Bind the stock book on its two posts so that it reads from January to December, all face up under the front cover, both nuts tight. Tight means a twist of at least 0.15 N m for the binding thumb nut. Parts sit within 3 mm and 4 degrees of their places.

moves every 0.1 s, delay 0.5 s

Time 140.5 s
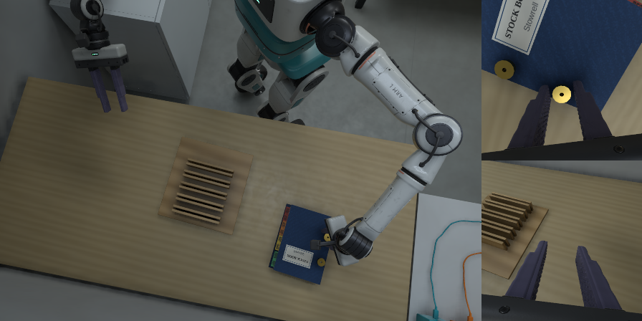C579 R406723328508564423401513500041e416651448 L565769239501600500464500593033e602671296

L500500500500447500500
L500500500500446500500
L500500500500446500500
L500500500500447500500e502503501
L500500500500447500500
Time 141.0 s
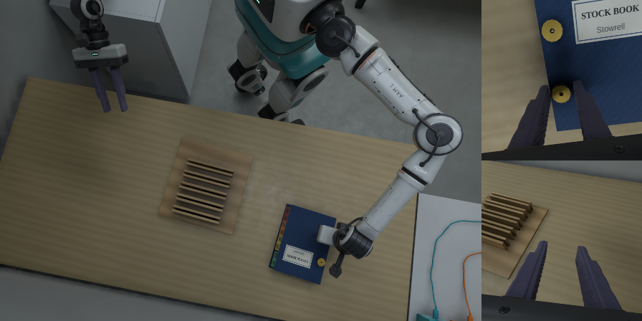C579 R406723328508564423401513500041e416651448 L565769239500600500402500519033e602671297

L499500500500447500500
L501501500500447500500
L500500500500447500500
L500500501500446500500
L500500500500446500500
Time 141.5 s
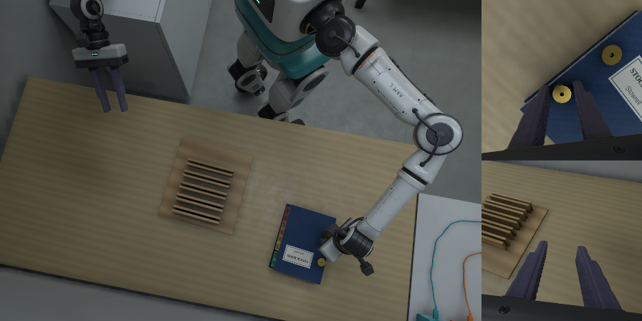C579 R406723328508564423401513500041e416651448 L565769238500600500432500427033e602671297

L500500500500450500500
L500500500500469500500
hold
hold
L500500500500500500467
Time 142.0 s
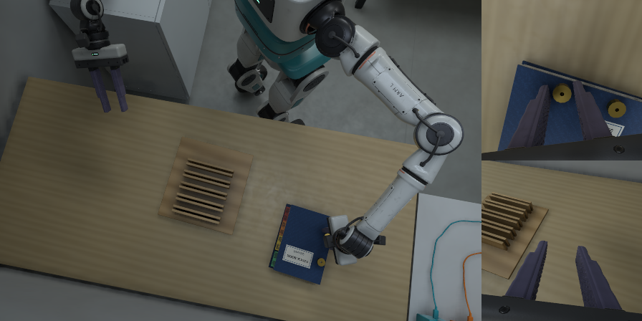C579 R406723328508564423401513500041e416651448 L565769239500600500526500403033e602670297

hold
hold
hold
hold
hold
hold
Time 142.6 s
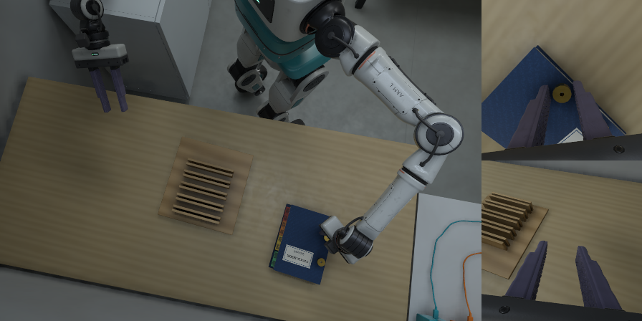C579 R406723328508564423401513500041e416651448 L565769239500600500560500420033e601670296

hold
L500500500500523500500
L500500500500545500500
L500500500500553500500
L500500500500554500500e501504500
L500500500500554500500
L500500500500554500500
L500500500500553500500
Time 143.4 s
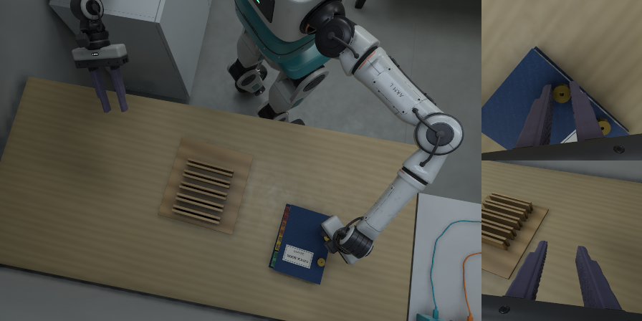C579 R406723328508564423401513500041e416651448 L565769239500600500548500412023e601669296

L500500500500553500500
L500500500500554500500
L500500500500554500500
L500500500500554500500
L500500500500554500500
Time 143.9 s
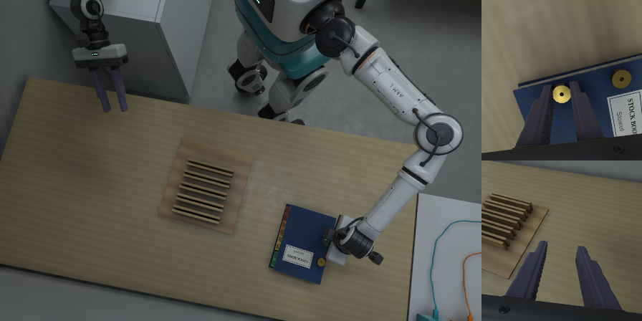C579 R406723328508564423401513500041e416652448 L565769239500600500451500413023e602670297

L500500500499554500500e502502501
L500500500499554500500
L500499500500554500500
L500499500500554500500
L500499500500554500500
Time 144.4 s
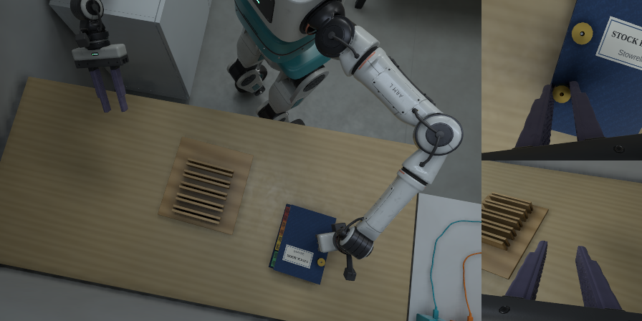C579 R406723328508564423401513500041e416652448 L565769239500600500400500495023e601670296

L500499500500553500500
L500499500500553500500
L500499500500554500500e501503500
L500499500500554500500
L500499500500554500500
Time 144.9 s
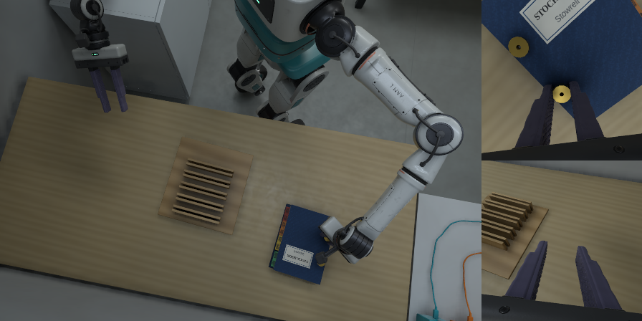C579 R406723328508564423401513500041e416652448 L565769239500600500444500583023e602671297

L500499500500554500500
L500499500499554500500
L500499500499554500500
L500499500500554500500
L500499500500554500500
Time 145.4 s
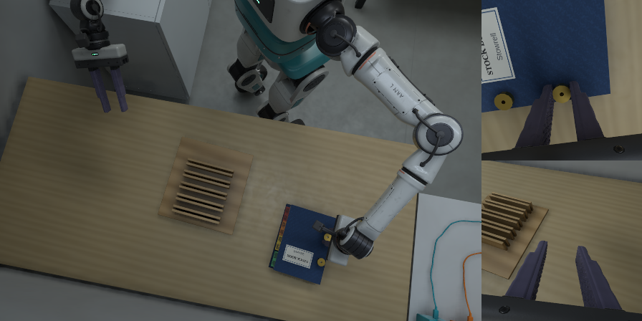C579 R406723328508564423401513500041e416651448 L565769239500600500540500592023e602671297

L500499500500550500515e501503500
L500499500500531500510
L500499500499511500500
hold
hold
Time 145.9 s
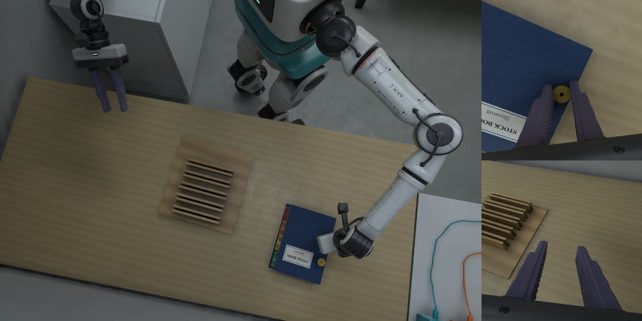C579 R406723328508564423401513500041e416651448 L565769239500600500599500514023e602671297

hold
L500501500501496500500
L500500500501477500500
L500500500500458500500
L500500500500449500500
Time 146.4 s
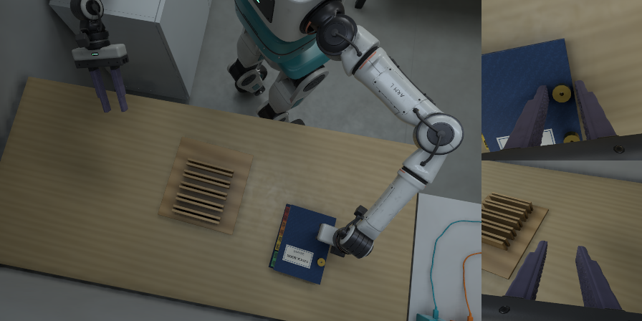C579 R406723328508564423401513500041e416651448 L565769239500600500594500466037e602671297

L500500500500447500500
L500500500500446500500
L499500500500446500500
L500500500500447500500e501503500
L500500500500447500500
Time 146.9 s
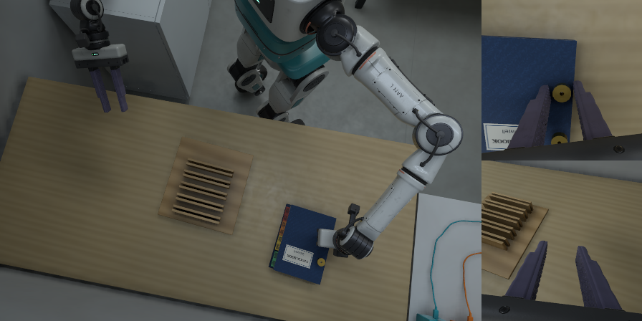C579 R406723328508564423401513500041e416651448 L565769239500600500600500499033e602671297

L500500500500446500500
L500500500500446500500
L500500500500447500500
L500500500500447500500
L500500500500447500500
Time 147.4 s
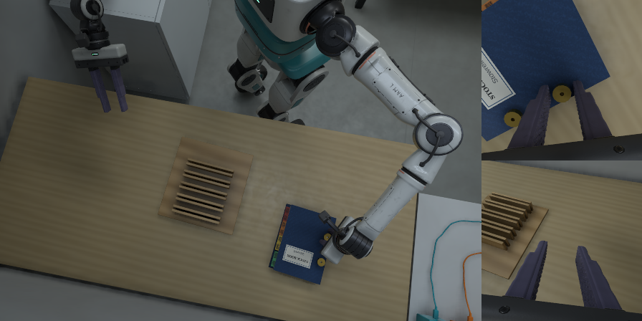C579 R406723328508564423401513500041e416651448 L565769239500600500554500584033e602671297

L500500500499447500500
L500500500499446500500
L500500500500446500500e501501501
L500500500500447500500
L500500500500447500500
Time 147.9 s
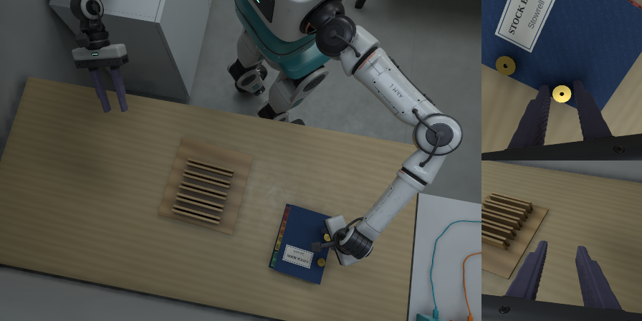C579 R406723328508564423401513500041e416651448 L565769239500600501458500591033e602671296

L500500500500446500500
L500500500500446500500
L500500500500447500500
L500500500500447500500e502503501
L500500500500447500500
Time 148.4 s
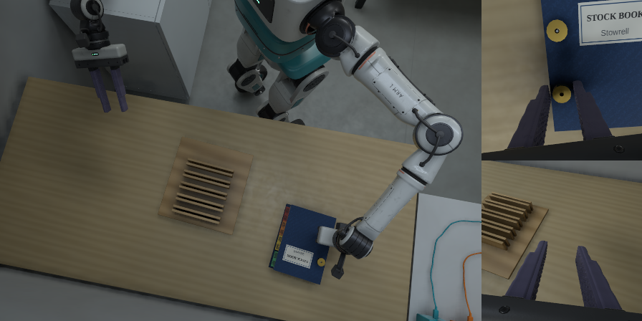C579 R406723328508564423401513500041e416652448 L565769238500600500401500513033e602671297

L499500500500447500500
L500500500500446500500
L500500500500446500500
L500500500500447500500
L500500500500451500500
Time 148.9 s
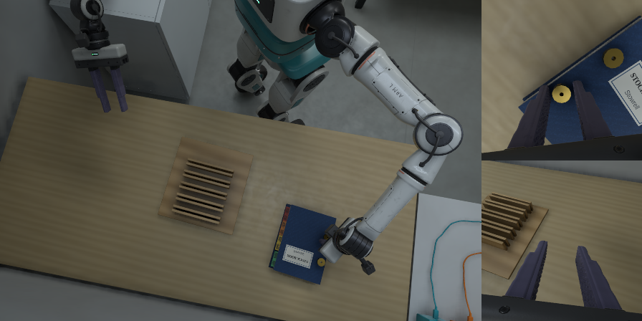C579 R406723328508564423401513500041e416651448 L565769239500600500437500423033e602670297

L500500501500469500500
L500500500500489500500
hold
L500500500500500500467
hold
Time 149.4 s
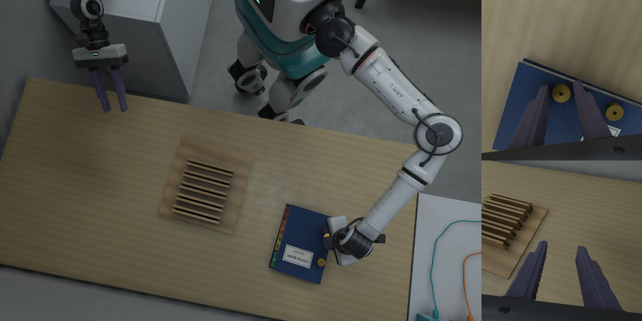C579 R406723328508564423401513500041e416651448 L565769238500600500532500405033e601670296

hold
hold
hold
hold
hold
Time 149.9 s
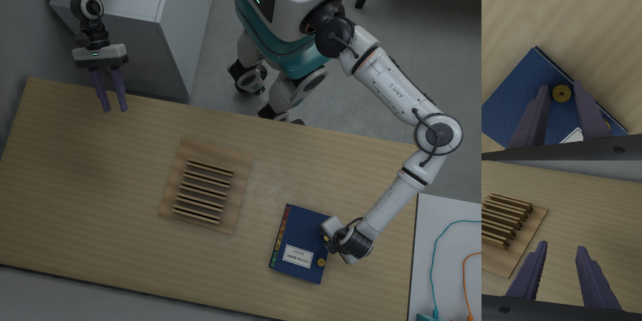C579 R406723328508564423401513500041e416651448 L565769239500600500557500418033e601670296

hold
L500500500500523500500
L500500500500545500500
L500500500500553500500
L500500500500553500500
L500500500500553500500e502504501
L500500500500553500500
L500500500500554500500
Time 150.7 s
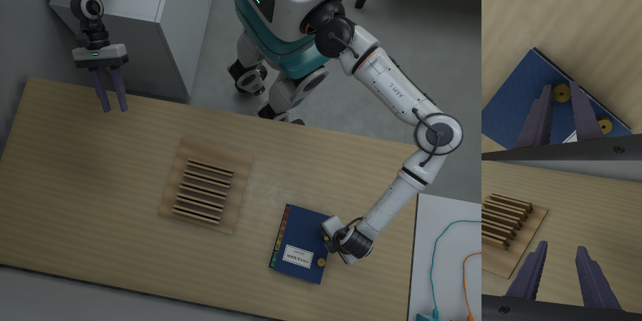C579 R406723328508564423401513500041e416651448 L565769239500600500545500411023e601670296

L500500500500554500500
L500500500500553500500
L500500500500553500500
L500500500500554500500
L500500499500554500500
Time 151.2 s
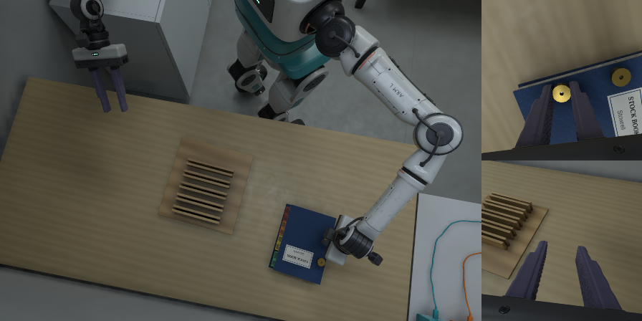C579 R406723328508564423401513500041e416652448 L565769239500600500449500414023e602671297

L500500499500553500500
L500500499500553500500
L500500500499554500500e502504500
L500500500499554500500
L500500500500553500500
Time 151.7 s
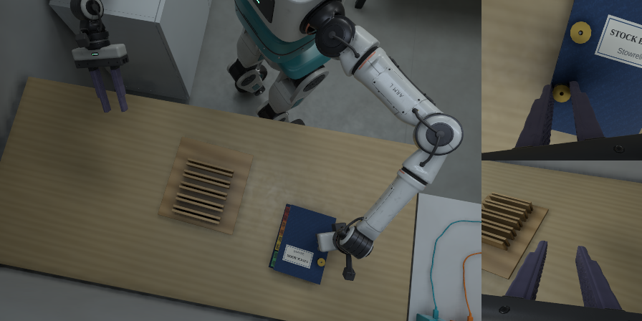C579 R406723328508564423401513500041e416651448 L565769239500600500400500497023e602670297

L500500500500553500500
L500500500500554500500
L499500500500554500500
L499500500500553500500
L499499500500553500500
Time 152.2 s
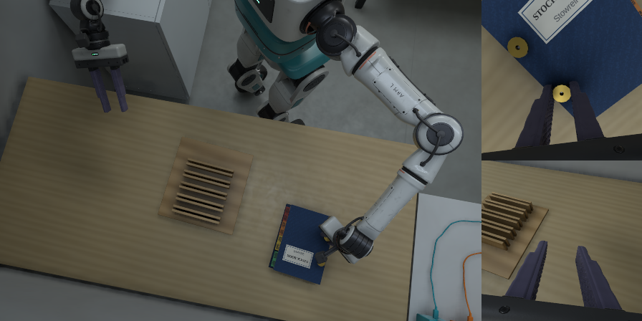C579 R406723328508564423401513500041e416651448 L565769239500600500445500583023e602671297

L500499500500554500500
L500499500500554500500
L500499500500553500500e501503500
L500499500500553500500
L500499500500554500500
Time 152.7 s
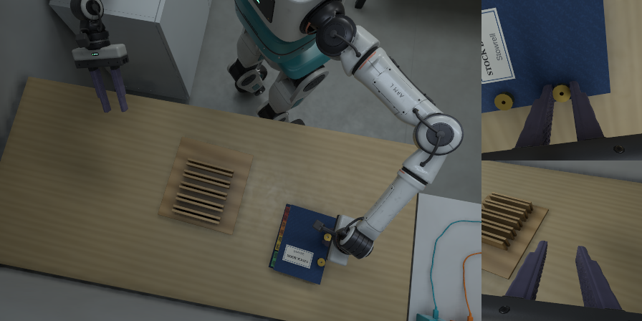C579 R406723328508564423401513500041e416651448 L565769239500600500541500591023e602671297

L500499500500550500514
L500499500500531500510
hold
hold
L500500500500496500500
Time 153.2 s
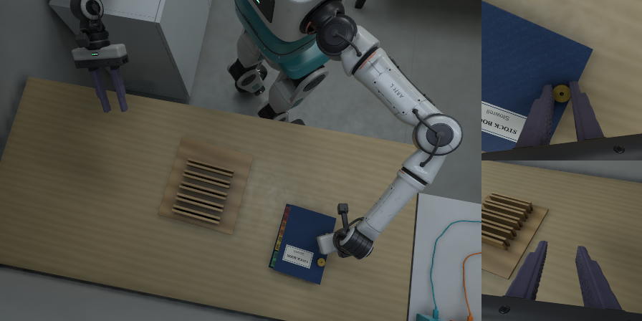C579 R406723328508564423401513500041e416651448 L565769239500600500599500514023e602671297

L500501500500478500500
L500500500500458500500
L500500501500448500500
L500500500500446500500e501503500
L500500500500447500500
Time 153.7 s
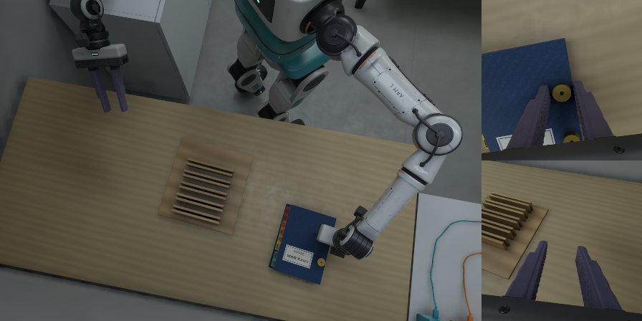C579 R406723328508564423401513500041e416651448 L565769239500600500594500467033e602671297

L500500500500447500500
L501500501500446500500
L500500500500446500500
L500500500500447500500
L499500500500447500500
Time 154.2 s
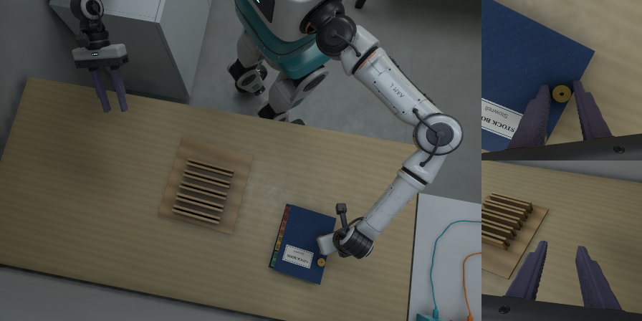C579 R406723328508564423401513500041e416651448 L565769239500600500592500538033e602671297

L500500500500447500500
L500500500500447500500
L500500500499446500500e502502501
L500500500499446500500
L499500500500447500500
